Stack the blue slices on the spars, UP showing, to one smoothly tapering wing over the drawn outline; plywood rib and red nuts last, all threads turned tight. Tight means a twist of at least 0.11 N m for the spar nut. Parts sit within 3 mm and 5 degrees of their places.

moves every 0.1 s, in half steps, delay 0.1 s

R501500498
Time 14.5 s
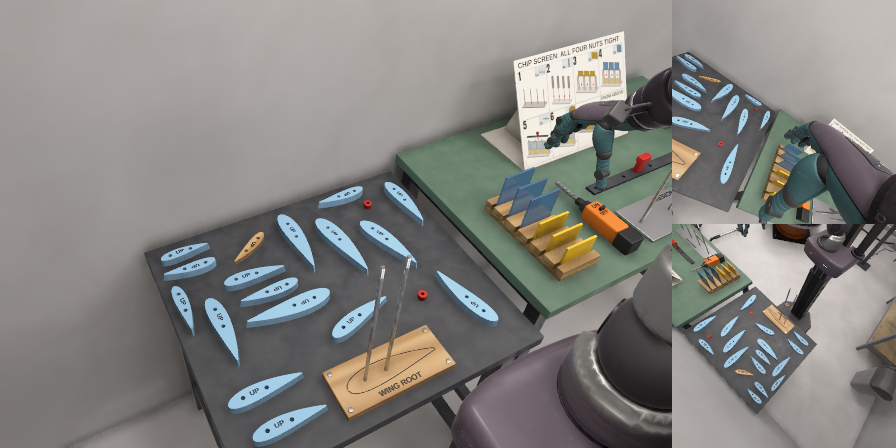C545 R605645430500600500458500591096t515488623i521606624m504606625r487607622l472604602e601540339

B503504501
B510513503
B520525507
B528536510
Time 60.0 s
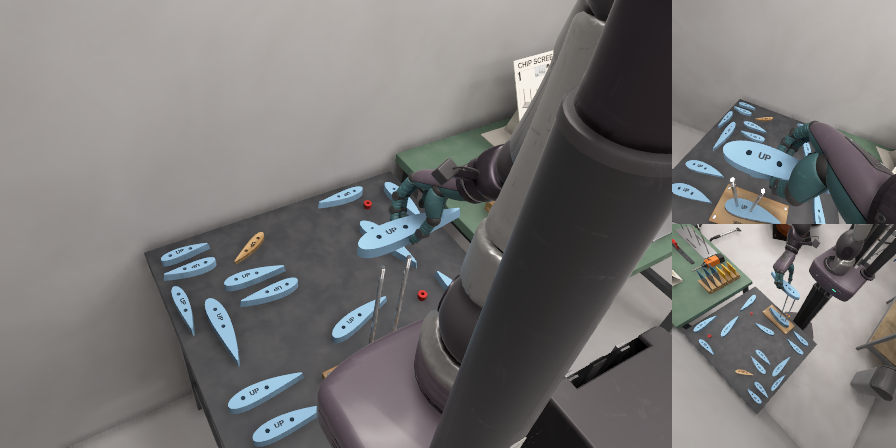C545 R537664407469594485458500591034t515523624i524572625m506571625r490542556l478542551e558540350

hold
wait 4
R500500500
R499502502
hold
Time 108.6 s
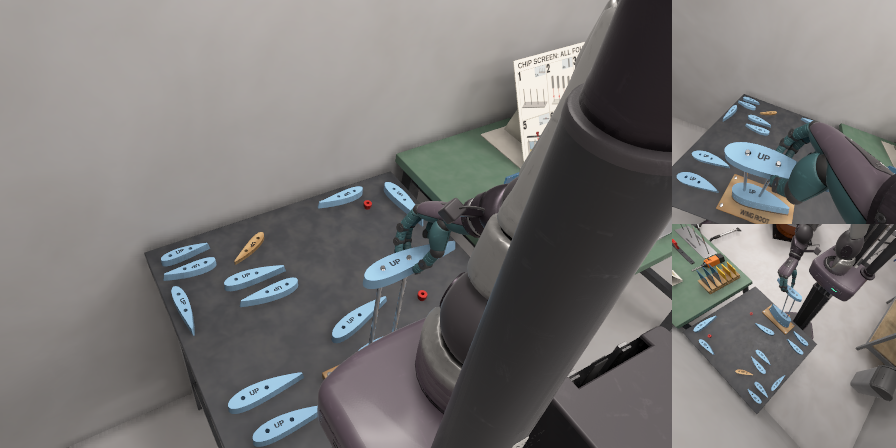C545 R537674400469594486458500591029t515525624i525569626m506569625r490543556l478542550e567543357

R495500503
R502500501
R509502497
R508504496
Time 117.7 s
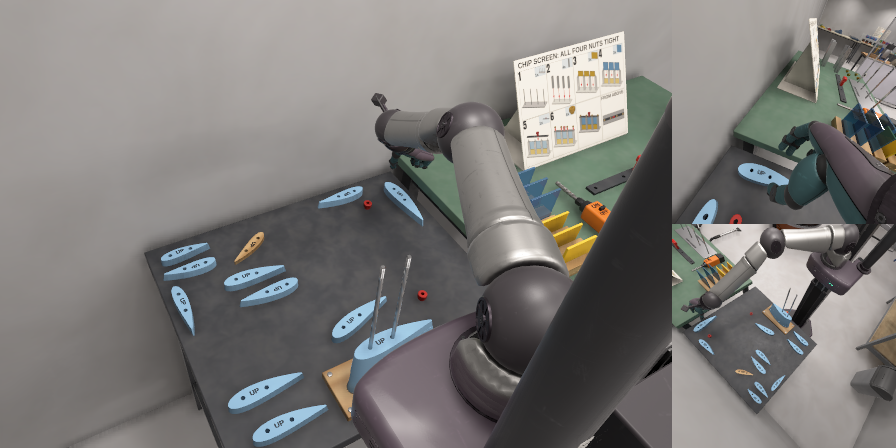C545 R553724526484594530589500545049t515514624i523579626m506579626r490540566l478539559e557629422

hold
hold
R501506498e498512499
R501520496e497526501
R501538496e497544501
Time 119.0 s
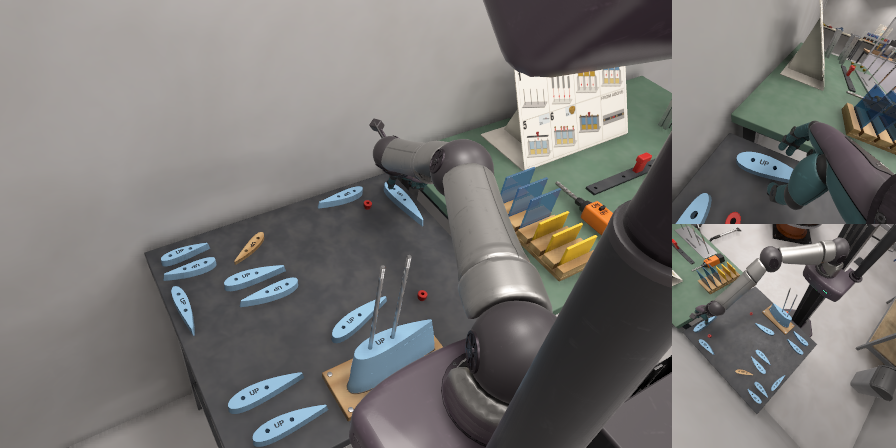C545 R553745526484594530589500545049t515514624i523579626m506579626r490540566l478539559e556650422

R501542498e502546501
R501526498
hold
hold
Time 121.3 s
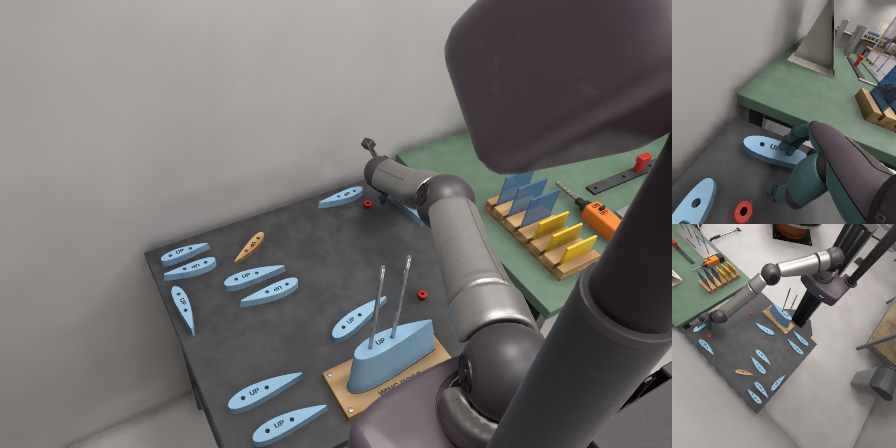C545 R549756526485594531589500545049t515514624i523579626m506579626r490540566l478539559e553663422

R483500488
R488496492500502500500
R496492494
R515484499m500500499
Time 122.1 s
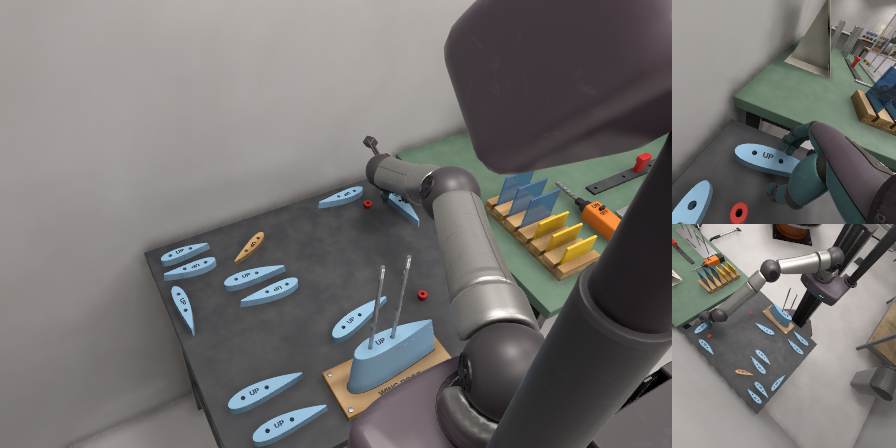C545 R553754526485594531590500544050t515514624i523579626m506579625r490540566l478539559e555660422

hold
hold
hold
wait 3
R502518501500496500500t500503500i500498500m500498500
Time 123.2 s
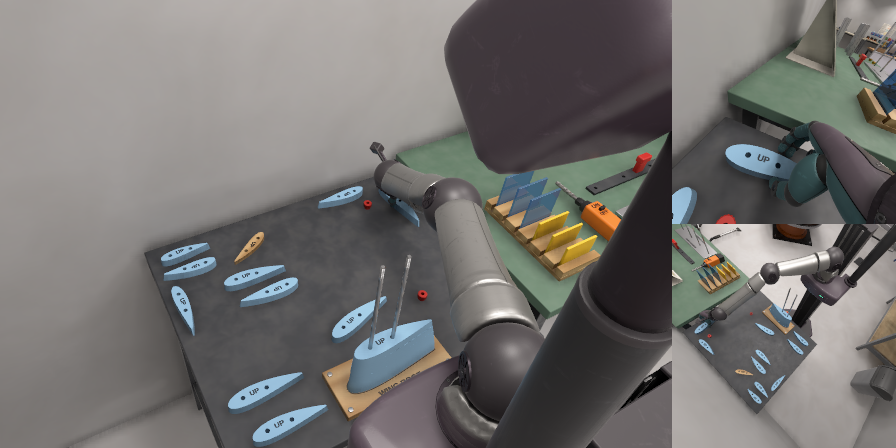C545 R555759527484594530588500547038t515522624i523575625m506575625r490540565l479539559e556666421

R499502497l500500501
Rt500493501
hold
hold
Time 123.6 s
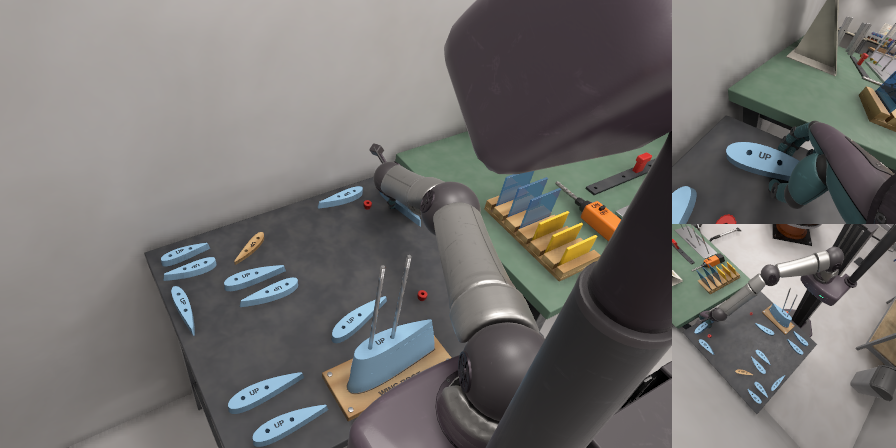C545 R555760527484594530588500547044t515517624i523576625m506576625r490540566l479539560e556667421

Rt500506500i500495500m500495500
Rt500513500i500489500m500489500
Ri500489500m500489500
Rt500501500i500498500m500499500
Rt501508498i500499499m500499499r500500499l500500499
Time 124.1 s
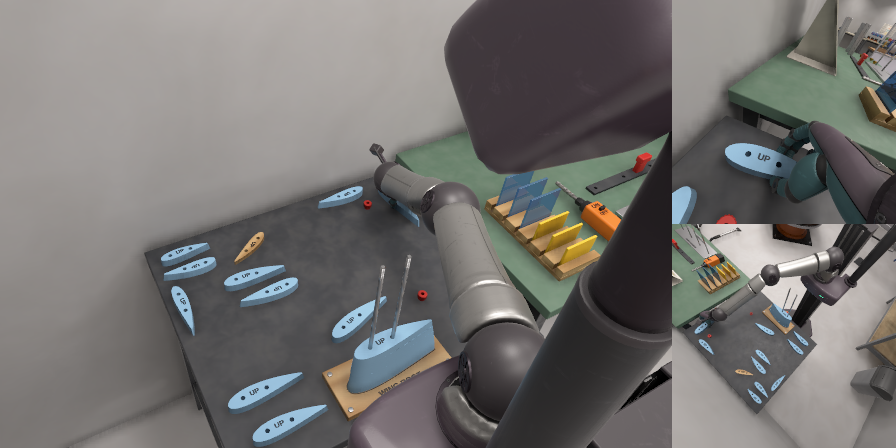C545 R555760527484594530588500547032t515523625i524569626m506569626r490540566l479539560e556667421

Rt502517495i499495498m500495497r500500497l501500497
R501494498t502522493i499491497m500491496
R501474498r500500497
R500452494t501521494i499488497m500489496r500500497l501500497
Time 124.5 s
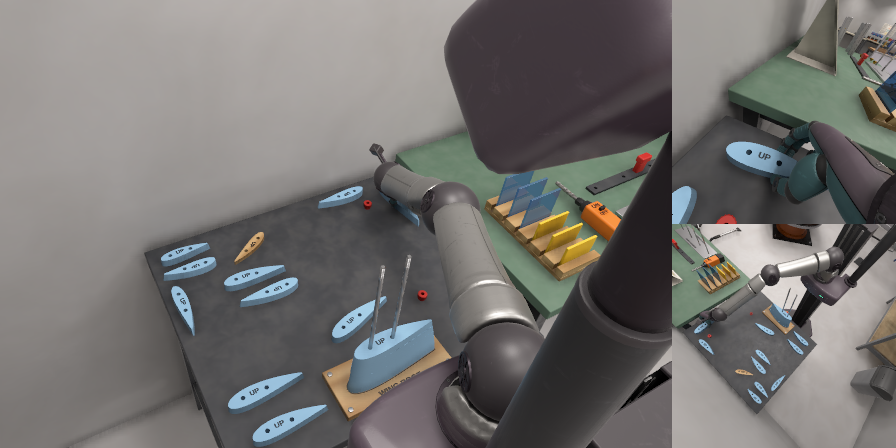C545 R555759527484594530588500547028t516527624i524570625m506569624r490540563l479539557e556666421

R498434476t501520494
R493426451500498500500m499489497r500500497
R490412423500498500500r500500497l500500498
R486398403500496500500
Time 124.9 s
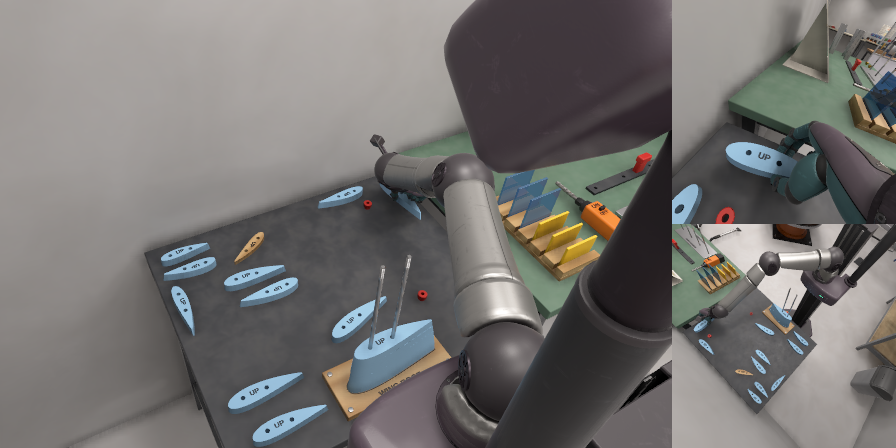C545 R554748521484594530588500547028t515526624i524570625m506569625r490540560l479539554e559646422

R484388389500486500500e506316462
R485386383498474499500r500501498l500501498e505322447
R483388382498460499500
R482388384498450499500
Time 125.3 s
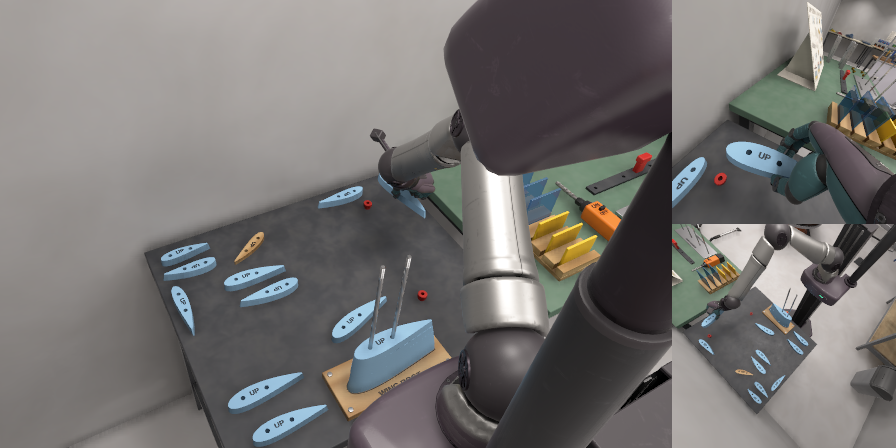C545 R551729503481594529582499558028t515526624i524570625m506569625r491540557l479540552e560615414

R478390385497444501500r499501499l500501499
R475392386497442501500
R469392386497442501500
R464392387498442499500r500502499l500501500
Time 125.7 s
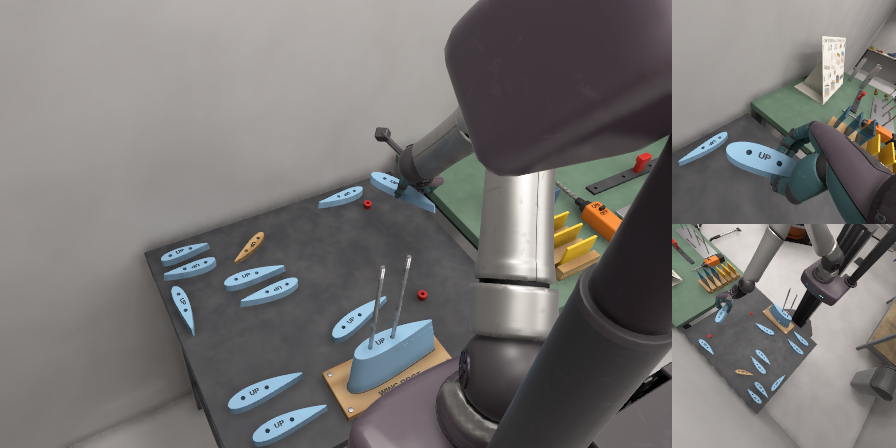C545 R547711484472594521559500581028t515526624i524569625m506569625r490541557l478541551e564593399

R460392387500442500500
R459394389500442500500
R462396388500442500500
R465396385498442499500
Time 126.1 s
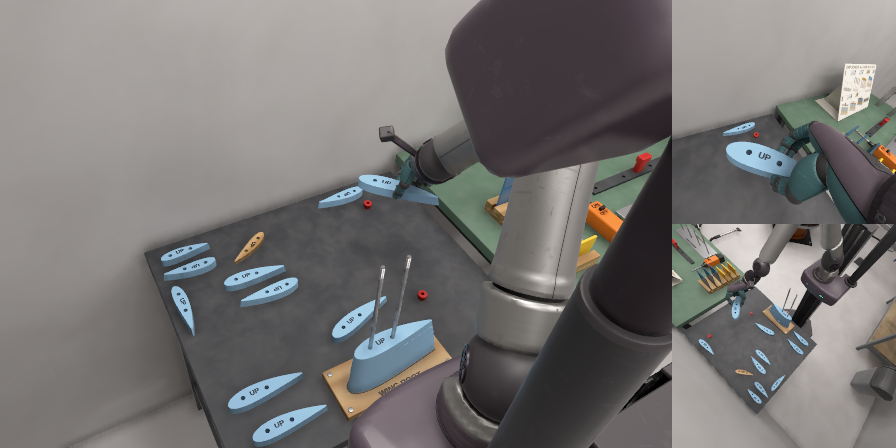C545 R540693465468594511530499595028t515526624i524569625m506569625r490543556l478542551e569577379

R472400381497442501500
R481404375497442501500e509448355
R491412370499440502500e490458353
R497418366500440500500e454464354
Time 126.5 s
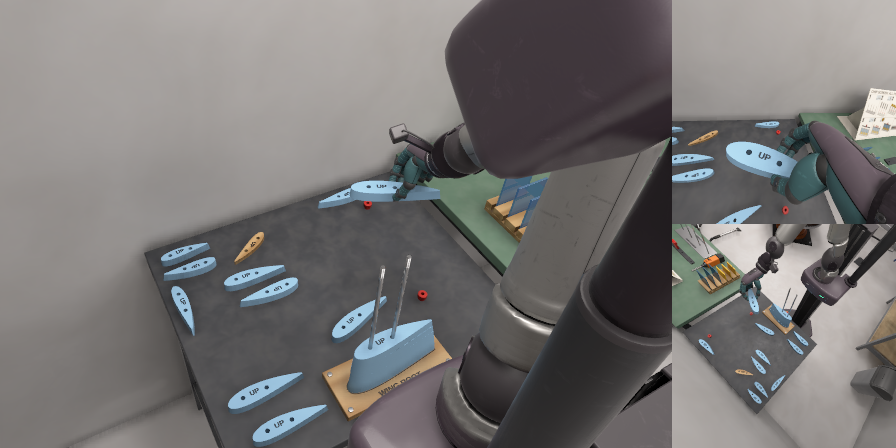C545 R536677444466594499498500600028t515526624i524569625m506569625r490543556l478542551e570568355

R502426361500440500500
R503436360500444500500
R504452368499454502500
R505468384499466502500
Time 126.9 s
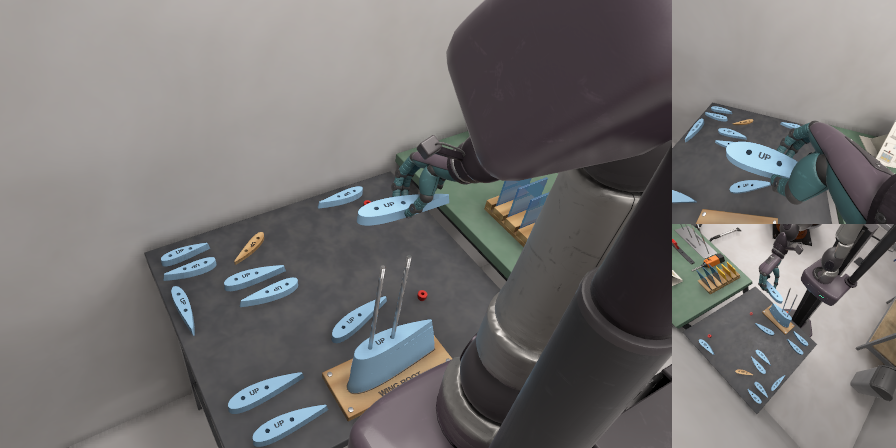C545 R537666420468594489468500595028t515526624i524569625m506569625r490543556l478542551e555564332

R505482409499478502500
R504492432
R503498461
R502498482
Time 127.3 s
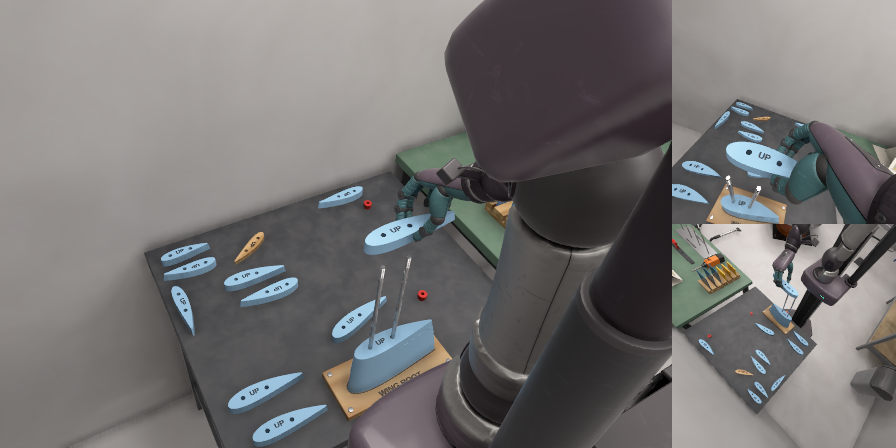C545 R538664407469594487459500591028t515526624i524569625m506569625r490543556l478542551e544566322

hold
hold
hold
R502500501
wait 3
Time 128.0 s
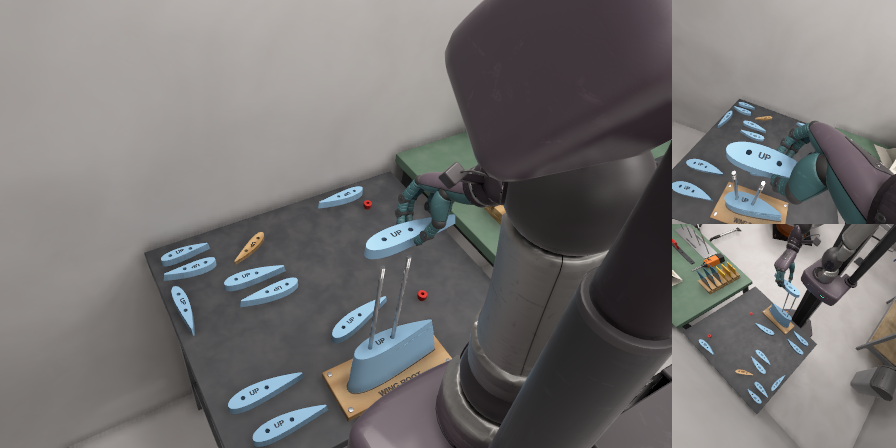C545 R538664406469594486459500591028t515526624i524569625m506569625r490543556l478542551e544566322

hold
hold
hold
R503500503
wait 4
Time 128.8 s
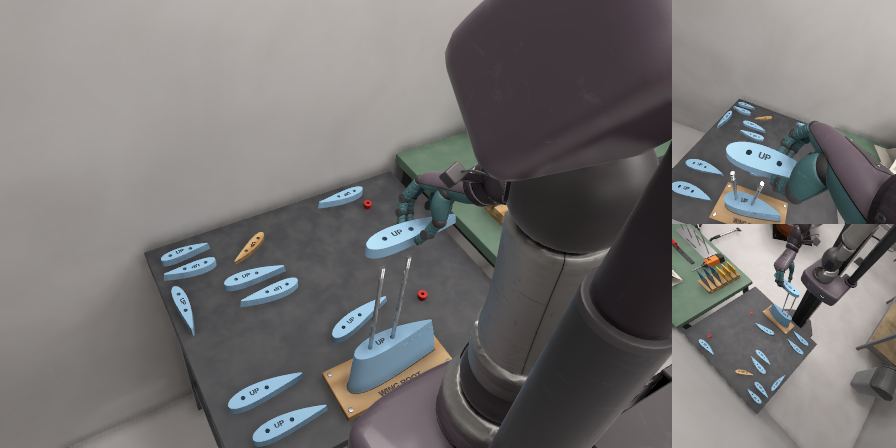C545 R538664407469594486459500591028t515526624i524569625m506569625r490543556l478542551e544566323

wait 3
R501504477500498500500
R501508460e462512475
R500510456e461512472
R501512466
R501512484
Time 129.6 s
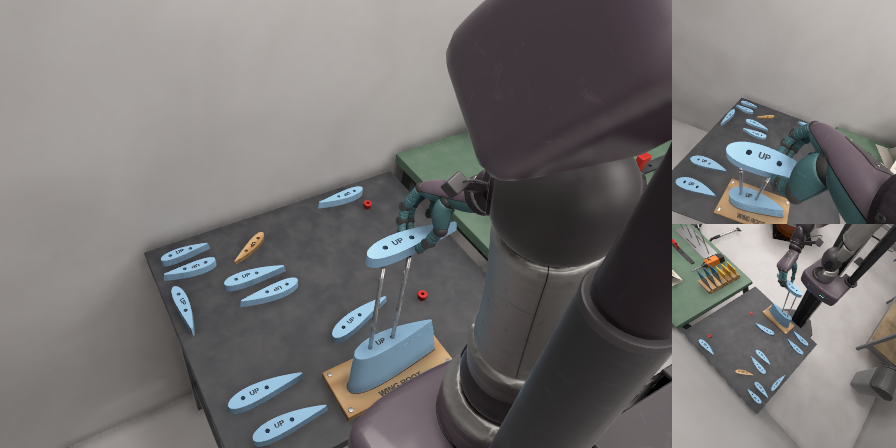C545 R538665401469594486458500591028t515526624i524569625m506569625r490543556l478542551e539568319

R503512492
R503510499
R503510499
R502510501
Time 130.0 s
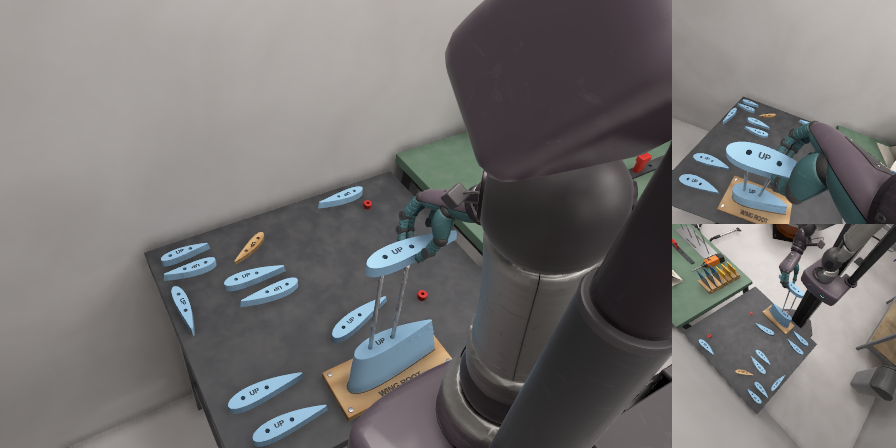C545 R538668400469594486458500591028t515526624i524569625m506569625r490543556l478542551e540568319

R502512501
hold
hold
hold
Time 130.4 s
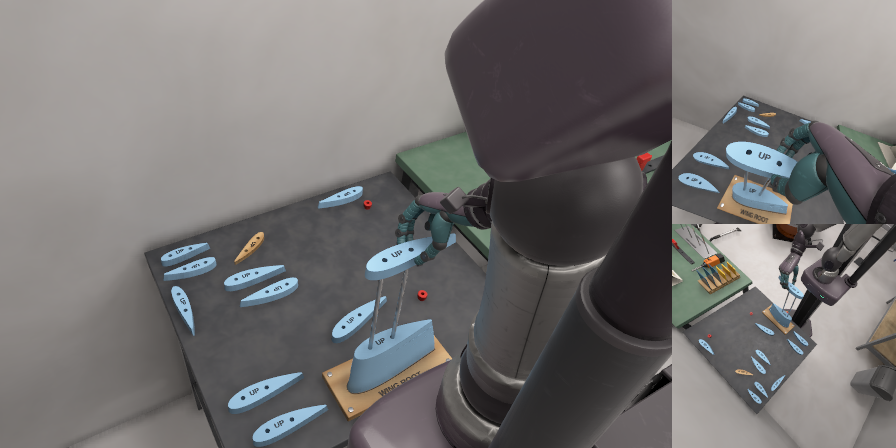C545 R538669400469594486458500591028t515526624i524569625m506569625r490543556l478542551e541567321

hold
R503524503
R502544507
R503542505
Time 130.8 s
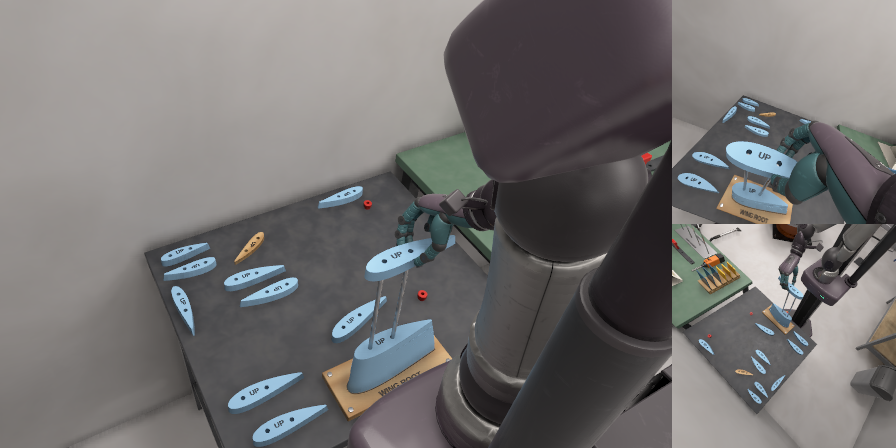C545 R538672400469594486458500591028t515526624i524569625m506569625r490543556l478542551e545566323

R503520503
R500504494503500499500
R498502489
R496502494
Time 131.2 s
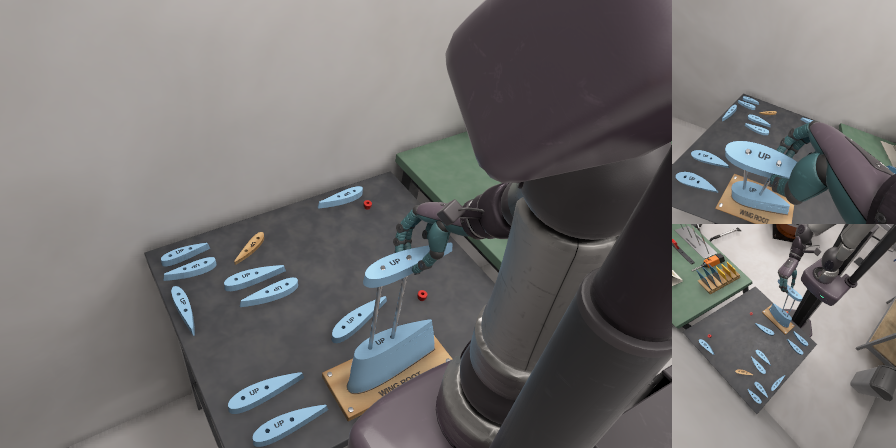C545 R538675400469594487458499591028t515526624i524569625m506568625r490543556l478542551e547566325

R497502503
R506500502
R513502498
R509504497
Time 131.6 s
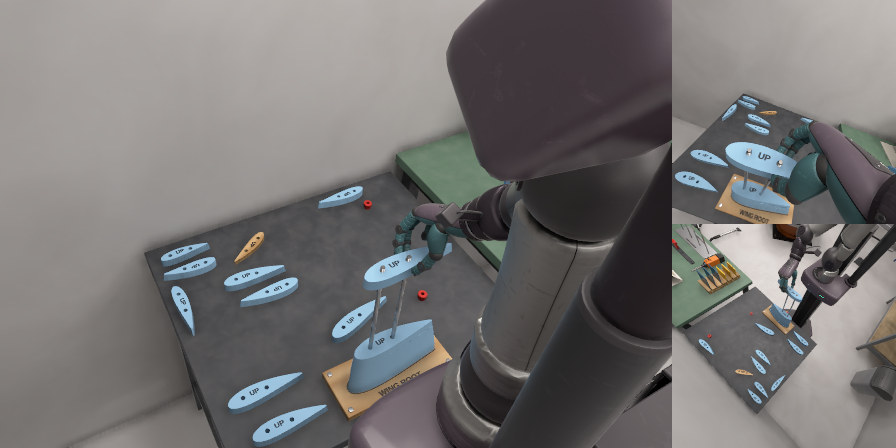C545 R538675400469594486458499591028t515526624i524569625m506568625r490543556l478542551e547566325

R500508500
hold
hold
hold
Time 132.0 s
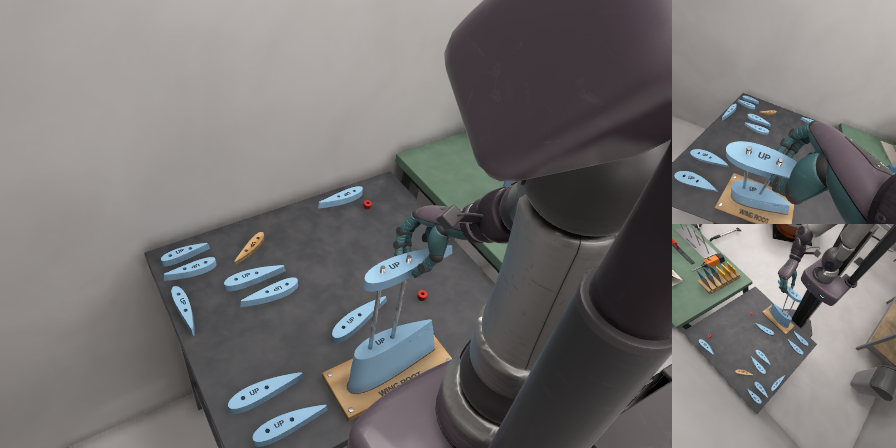C545 R538676400469594486458499591028t516526624i524569625m506569625r490543556l478542551e548565326

hold
R500518500
R502550501
R502586501
R504614501
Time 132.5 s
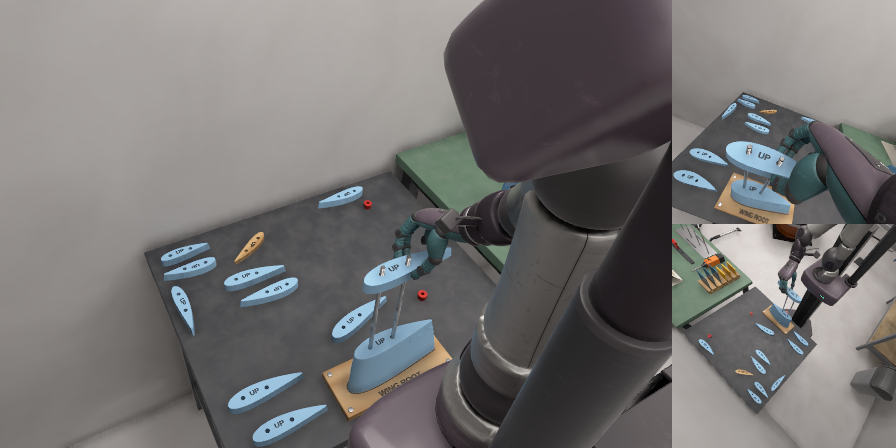C545 R538680400469594487458499591028t516526624i524569625m506569625r490543556l478542551e556564334

R502630501
R500640500
R501642498498500499500
R501644498
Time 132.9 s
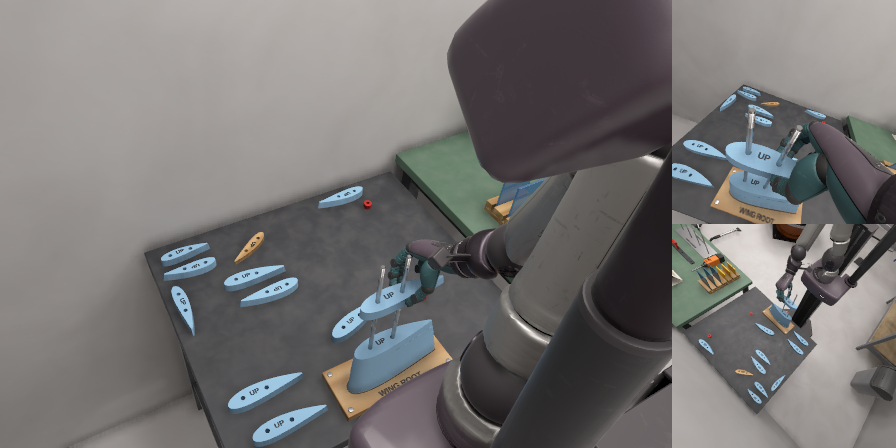C545 R538702400468594486458499591028t515525624i524568625m506568625r490543556l478542551e584574365

R503628499
R503600497
R503566497
R503538497
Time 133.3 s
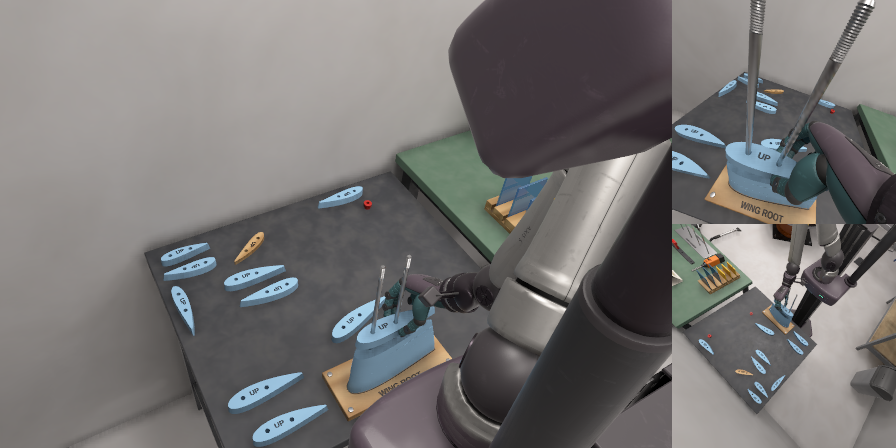C545 R538723400468594485458500591028t515525624i524569625m506568625r490543556l478542551e590591389

R501520498
hold
hold
hold
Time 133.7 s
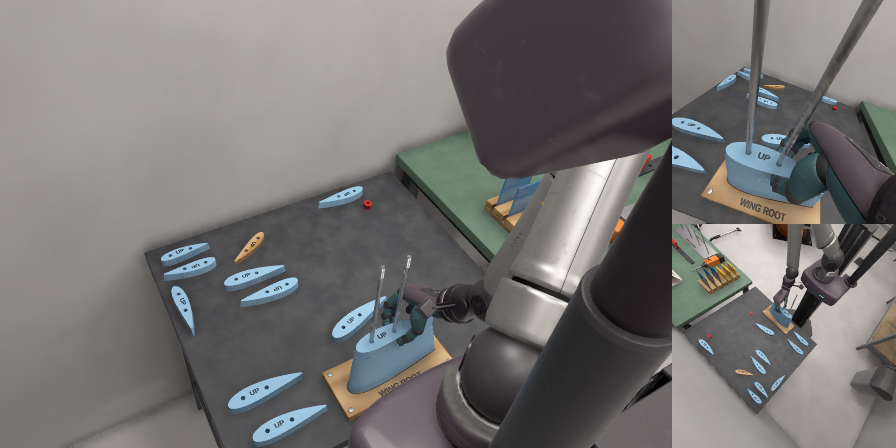C545 R538726400469594486458500591028t516525624i524569625m506568625r490543556l478542551e590594392

Rt501517496i499493499m500493498
Rt500506499i500498500m500498499
Rt500499500i500501500m500501500e489496502
Rt500497500i500503500m500503500
Rt500495500i500505500m500505500
R501498498t500490500i500510500m500510500r500498504l501498502
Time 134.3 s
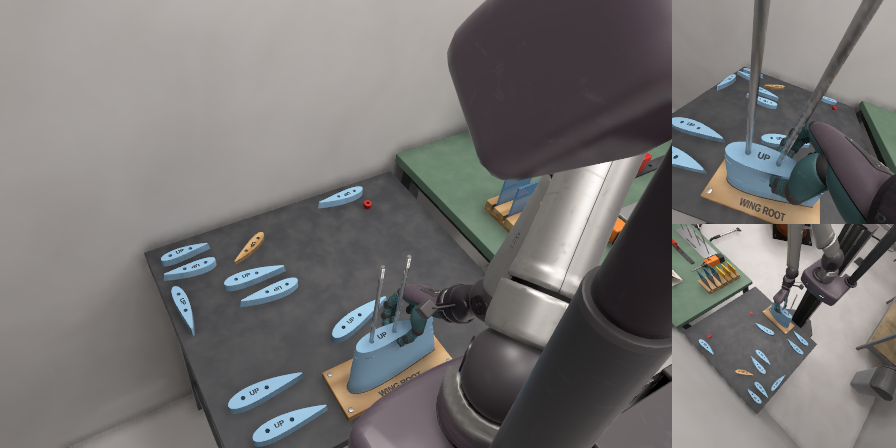C545 R538726400469594486458500591035t516522624i524572625m506571625r490543556l478542551e589594393

Ri500507500m500508500r500499504l501497503
Rt499495500r500498507l500499504
Rl500499503
Rr500500504
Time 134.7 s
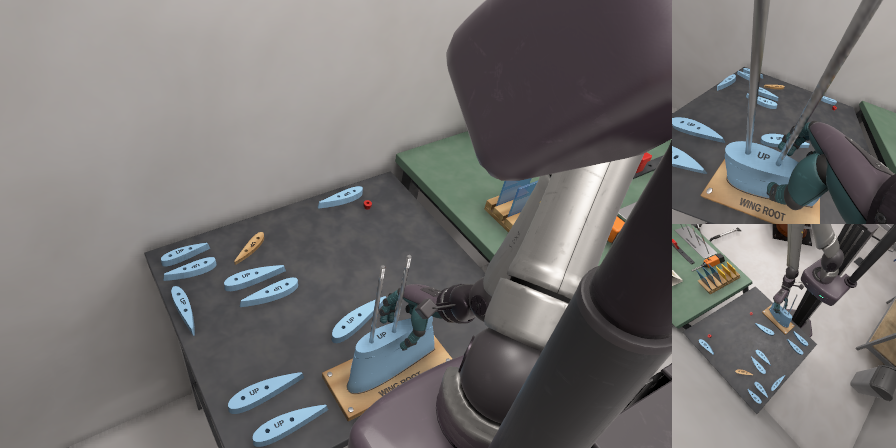C545 R538726400469594486458500591050t515514624i524579625m506579625r490540563l478540555e589594392

R500496500500498500500r500500502l500500502
R503484505500490500500r500500502l500500502e494478481
R505468510500478500500e501462460
R503462516500462500500r500500502l501500502e508458450
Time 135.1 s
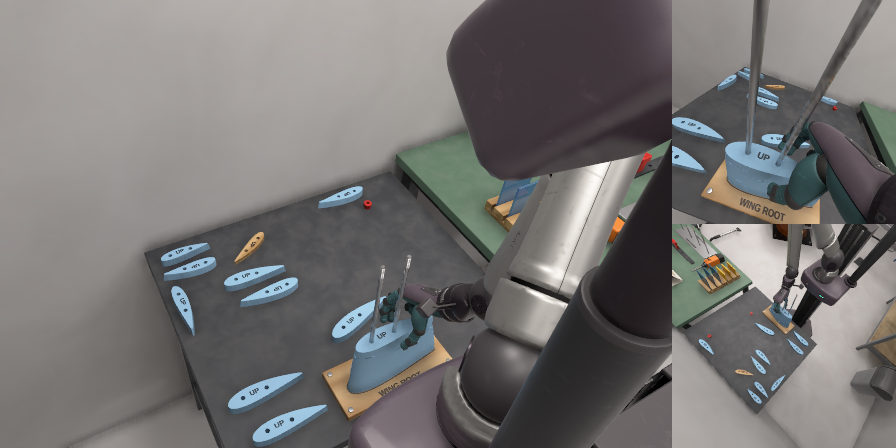C545 R538724401469594484453500588050t515514624i524579625m506579625r490540565l478539557e588591390

R500464519500450500500e512468453
R494472523501442498500l501500502e503480472
R487478525501436498500l500500501
R478486528501428498500
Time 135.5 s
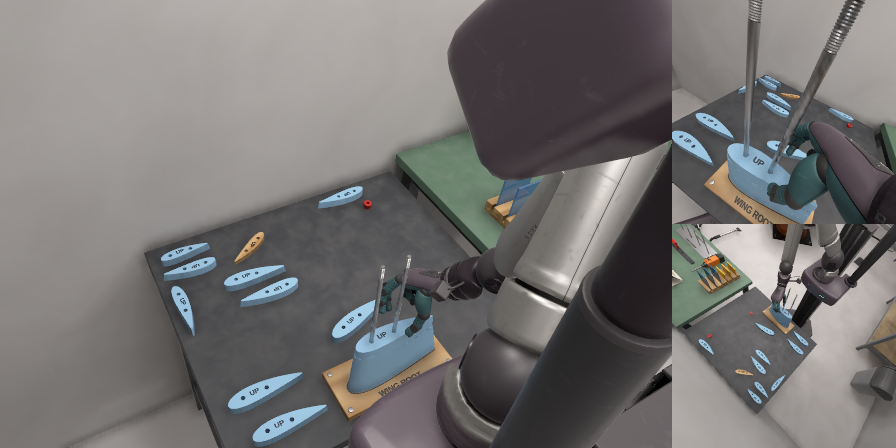C545 R538719404475594477432500573050t515514624i524579625m506579625r490541566l479539559e589586384

R470492528498420499500
R468502527498416499500
R466508526498414499500
R468516525498416499500
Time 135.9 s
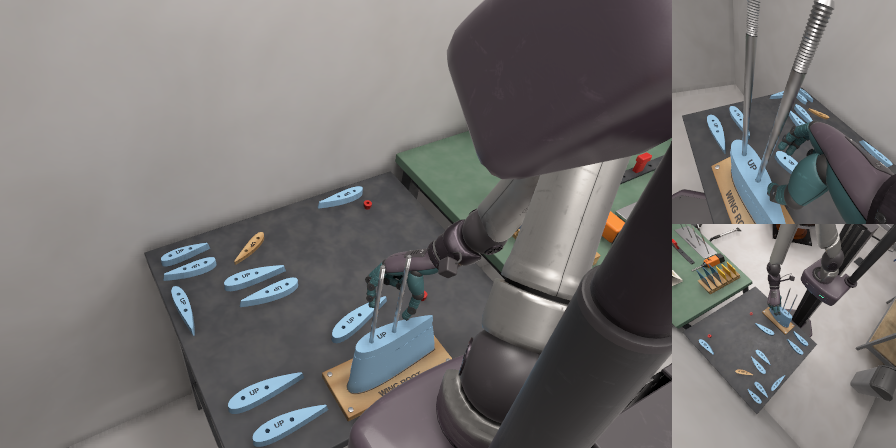C545 R533718409488594468407500535050t515514624i524579625m506579625r490541566l479539559e577589392

R468520525501416498500
R469524523501416498500e425548559
R470526521500414500500e423552554
R471530518500414500500
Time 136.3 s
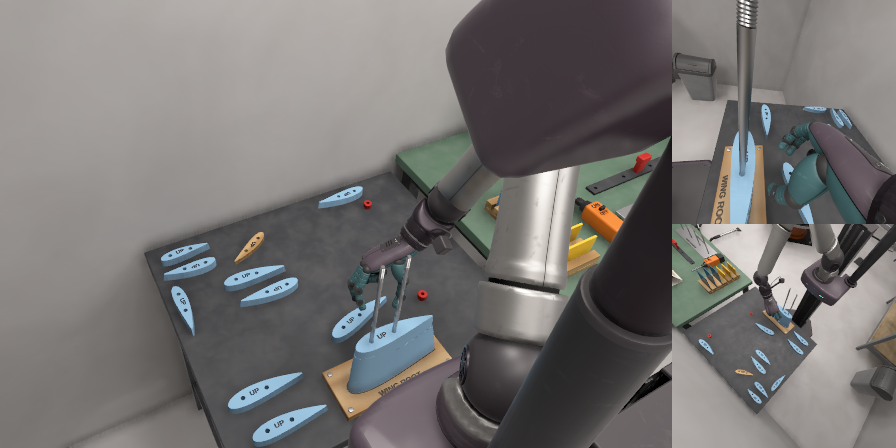C545 R528722414507594467402500481050t515514624i524579625m506579625r490541566l479539559e565596402

R473532516500414500500
R474534514500416500500
R476534515500416500500
R477536513501416498500
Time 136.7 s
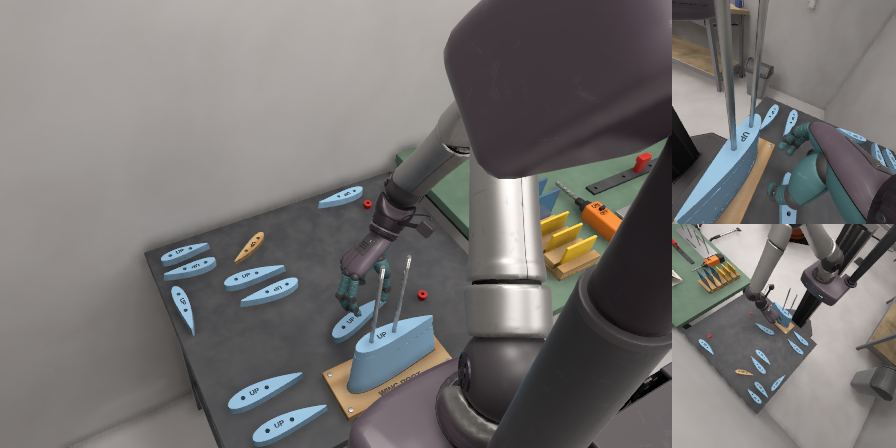C545 R524727416520594472419500441050t515514624i524579625m506579625r490541566l479539559e553606409

R477536511501414498500
R478536509501414498500
R480538508500416500500e415548507
R483538507500416500500
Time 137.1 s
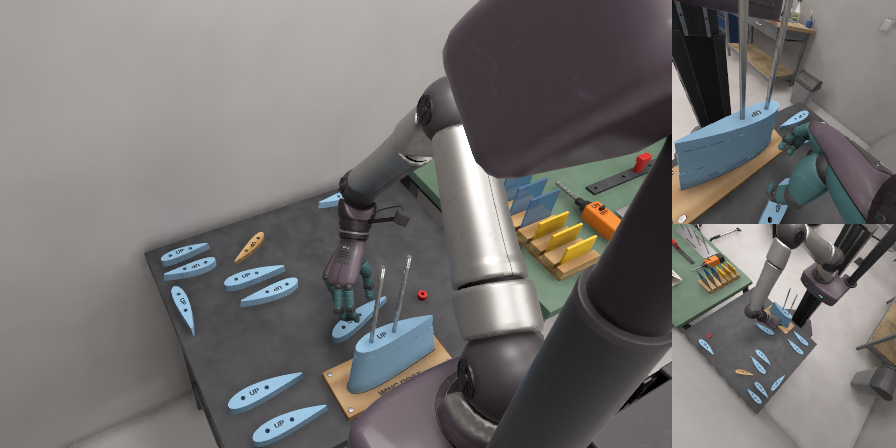C545 R521733419531594486458500409050t515514624i524579625m506579625r490541566l479539559e540614412

R484540505500416500500
R484540505500414500500
R485540506500414500500
R485540506501414498500
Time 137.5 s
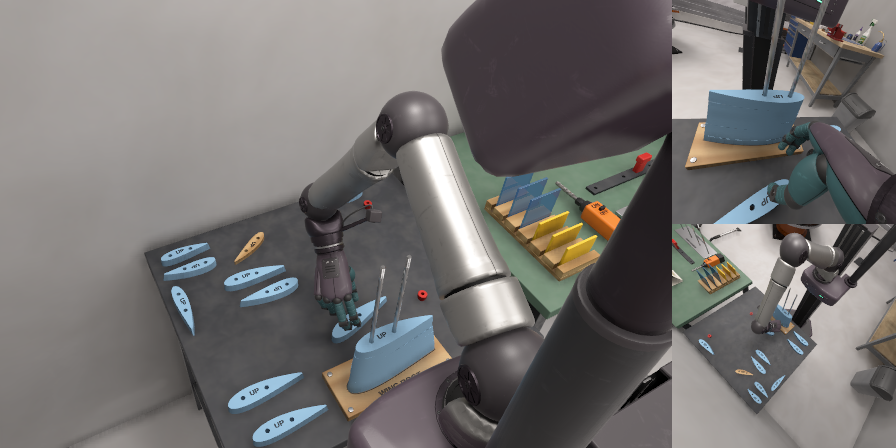C545 R518740421534594502506500400050t515514624i524579625m506579625r490541566l479539559e527621411

R488540504501416498500
R488542504502424501500
R490544505500436500500
R490544505500454500500
